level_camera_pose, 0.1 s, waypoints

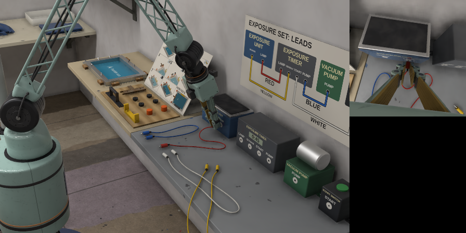R 168 827 1534, 33 93 18, 48 0 -88, 14. Base. Camera 886, 0 46 89, 100 0 0
R542707633533593518548500412014 B500500500

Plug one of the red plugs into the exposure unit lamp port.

R543707634534592519548500412008
